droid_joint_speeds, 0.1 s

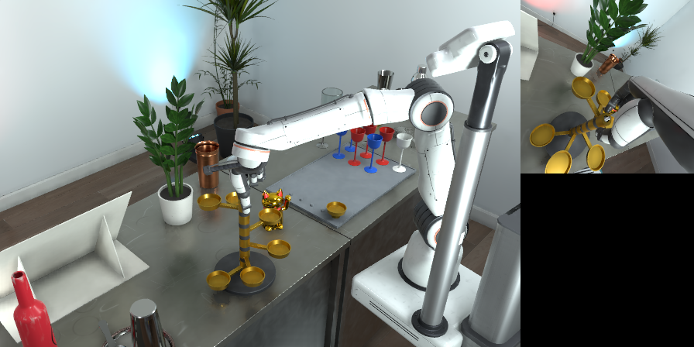R joints -57 9 99 -66 89 65, 458 358 268, -3 -10 -99, 91 -41 2, 27, tips 21 33 177, 21 99 178, 9 63 93, -15 60 84, -31 58 75. Torso joints 585. Base. Camera -532 1072 1115, 67 -52 -53, -61 -79 0

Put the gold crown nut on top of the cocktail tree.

[0.00, 0.00, 0.00, 0.00, 0.00, 0.00, 0.81, 0.000, 0.000, 0.000, 0.000, 0.000, 0.000, -0.002, -0.014, 0.076, 0.000, -0.001, 0.011, 0.000, 0.000, 0.000, 0.000, 0.000, 0.000, 0.00]
